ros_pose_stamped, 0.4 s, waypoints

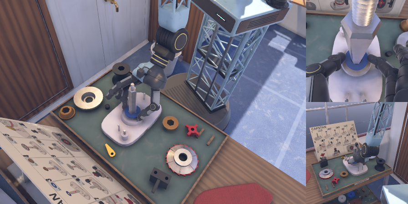R 630 298 70, 62 27 -74, 39 -92 0, 51, tips 0 -39 176, 30 94 176, 0 35 178, -30 94 176. Camera 820 709 699, -33 -51 -79, -88 47 7
pose: {position: {x: 0.6300, y: 0.2983, z: 0.0699}, orientation: {x: -0.914, y: -0.186, z: -0.354, w: 0.073}}
gripper: {position: 0.0507}
thumb: {thumb_x: 0.0000, thumb_y: -0.0390, thumb_z: 0.1762}
index: {index_x: 0.0303, index_y: 0.0944, index_z: 0.1763}
middle: {middle_x: 0.0000, middle_y: 0.0350, middle_z: 0.1783}
ring: {ring_x: -0.0303, ring_y: 0.0939, ring_z: 0.1759}

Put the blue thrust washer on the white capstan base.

pose: {position: {x: 0.6231, y: 0.2962, z: 0.0821}, orientation: {x: -0.914, y: -0.186, z: -0.354, w: 0.073}}
gripper: {position: 0.0566}
thumb: {thumb_x: 0.0000, thumb_y: -0.0425, thumb_z: 0.1762}
index: {index_x: 0.0303, index_y: 0.0984, index_z: 0.1743}
middle: {middle_x: 0.0000, middle_y: 0.0400, middle_z: 0.1783}
ring: {ring_x: -0.0303, ring_y: 0.0979, ring_z: 0.1744}
